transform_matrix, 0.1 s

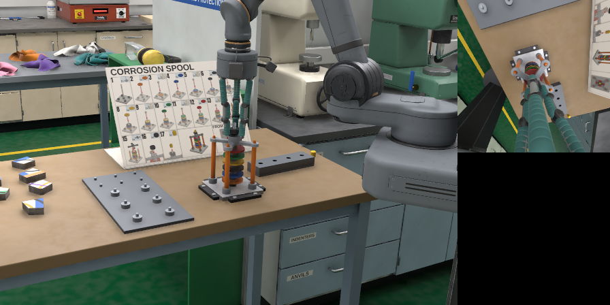R 518 -65 967, 0 1 -100, 98 -21 -1, 27. Camera -1 1298 1401, 34 -88 -32, -93 -37 3
matrix: 0.208 0.978 -0.004 0.518 0.978 -0.208 0.007 -0.065 0.006 -0.005 -1.000 0.967; gripper: 0.027

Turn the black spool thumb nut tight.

matrix: 0.616 0.788 0.000 0.518 0.788 -0.616 0.008 -0.066 0.007 -0.005 -1.000 0.967; gripper: 0.021
